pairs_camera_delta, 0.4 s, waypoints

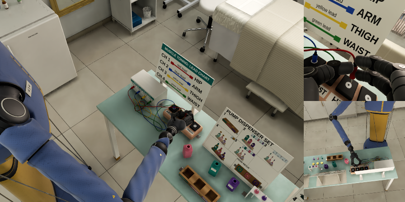R 208 72 1669, 51 -50 71, 85 13 -52, 1, tips 0 -13 158, 15 10 159, -15 12 160. Base. Camera 2337, 0 -60 -80

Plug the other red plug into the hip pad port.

position x=+21 y=+8 z=+19 rotation rx=+16.9 ry=-1.5 rz=+3.6 grip=-1 thumb thumb_x=+0 thumb_y=+17 thumb_z=-11 index index_x=+0 index_y=-13 index_z=-7 middle middle_x=+0 middle_y=-15 middle_z=-8 | base forward=+0 left=+0 turn_left=+0.0
